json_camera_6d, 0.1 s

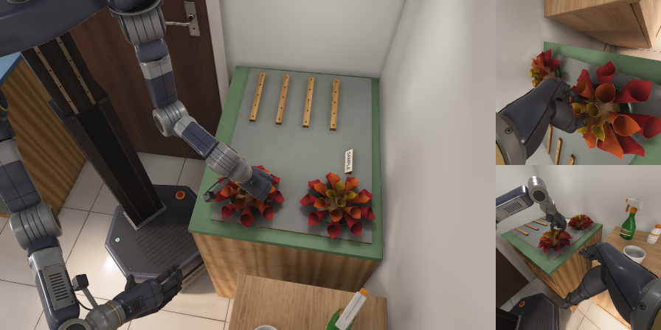R -234 270 909, -1 -17 99, 98 -21 -3, 96, tips 15 -12 123, 21 106 124, 4 106 125, -13 107 122, -28 104 102. L 23 70 1125, 2 1 100, -80 -60 2, 18, tips 15 -23 124, 15 -70 125, 7 -43 72, -10 -41 64, -22 -39 59. Base. Camera 1066, -5 -56 -83
{"right": {"position": [-0.234, 0.270, 0.909], "rotation": [-0.211, -0.963, -0.168, 0.977, -0.210, -0.028], "gripper": 0.096, "thumb": [0.015, -0.012, 0.123], "index": [0.021, 0.106, 0.124], "middle": [0.004, 0.106, 0.125], "ring": [-0.013, 0.107, 0.122], "little": [-0.028, 0.104, 0.102]}, "left": {"position": [0.023, 0.070, 1.125], "rotation": [-0.602, 0.798, -0.002, -0.798, -0.602, 0.022], "gripper": 0.018, "thumb": [0.015, -0.023, 0.124], "index": [0.015, -0.070, 0.125], "middle": [0.007, -0.043, 0.072], "ring": [-0.010, -0.041, 0.064], "little": [-0.022, -0.039, 0.059]}, "base": [0.000, 0.000, 0.000]}

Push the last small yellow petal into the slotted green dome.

{"right": {"position": [-0.234, 0.270, 0.909], "rotation": [-0.212, -0.963, -0.168, 0.977, -0.210, -0.029], "gripper": 0.096, "thumb": [0.015, -0.012, 0.123], "index": [0.021, 0.106, 0.124], "middle": [0.004, 0.106, 0.125], "ring": [-0.013, 0.107, 0.122], "little": [-0.028, 0.104, 0.102]}, "left": {"position": [0.024, 0.065, 1.111], "rotation": [-0.602, 0.799, -0.001, -0.798, -0.602, 0.022], "gripper": 0.019, "thumb": [0.015, -0.022, 0.124], "index": [0.014, -0.072, 0.126], "middle": [0.006, -0.043, 0.074], "ring": [-0.010, -0.041, 0.066], "little": [-0.022, -0.039, 0.059]}, "base": [0.000, 0.000, 0.000]}
